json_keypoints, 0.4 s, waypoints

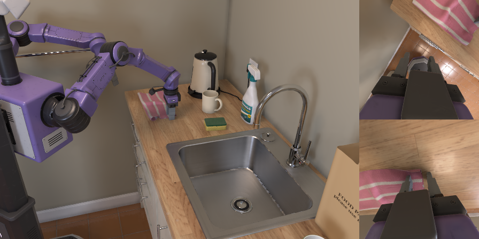R 607 -317 924, 3 4 -100, -72 -70 -5, 40. L 544 -27 1065, 24 -9 -97, -35 -94 0, 50. Camera -614 -1031 1751, 75 41 -52, 48 -88 0
{"right": {"points": [603.2, -321.5, 1043.4, 628.9, -296.1, 925.0, 585.9, -338.0, 922.0]}, "left": {"points": [515.5, -16.2, 1181.4, 532.0, -59.6, 1065.4, 556.3, 5.8, 1065.4]}}

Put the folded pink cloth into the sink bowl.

{"right": {"points": [603.5, -321.7, 1041.2, 614.7, -310.1, 921.9, 600.4, -324.1, 920.8]}, "left": {"points": [516.4, -16.5, 1180.9, 532.8, -59.9, 1064.9, 557.1, 5.5, 1064.8]}}
